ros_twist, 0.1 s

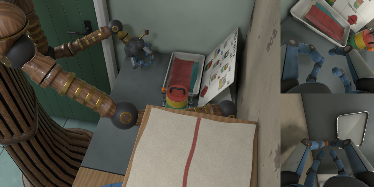R 806 -496 862, 0 0 -100, -26 97 0, 31, tips 0 -25 179, 26 0 179, 0 25 179, -25 0 179. L 652 114 907, 53 -42 -74, 53 -52 67, 27, tips 0 20 172, 34 0 132, 0 -27 179, -34 0 132. Base. Camera 323 -1169 2155, 13 65 -75, 96 -27 -6

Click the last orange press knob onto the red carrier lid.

right_twist: {linear: {x: 0.001, y: 0.003, z: -0.013}, angular: {x: 0.00, y: 0.00, z: 0.00}}
right_gripper: {position: 0.031}
right_thumb: {thumb_x: 0.000, thumb_y: 0.000, thumb_z: 0.000}
right_index: {index_x: 0.000, index_y: 0.000, index_z: 0.000}
right_middle: {middle_x: 0.000, middle_y: 0.000, middle_z: 0.000}
right_ring: {ring_x: 0.000, ring_y: 0.000, ring_z: 0.000}
left_twist: {linear: {x: 0.000, y: 0.000, z: 0.000}, angular: {x: 0.00, y: 0.00, z: 0.00}}
left_gripper: {position: 0.027}
left_thumb: {thumb_x: 0.000, thumb_y: 0.000, thumb_z: 0.000}
left_index: {index_x: 0.000, index_y: 0.000, index_z: 0.000}
left_middle: {middle_x: 0.000, middle_y: 0.000, middle_z: 0.000}
left_ring: {ring_x: 0.000, ring_y: 0.000, ring_z: 0.000}
cmd_vel: {linear: {x: 0.000, y: 0.000}, angular: {z: 0.00}}
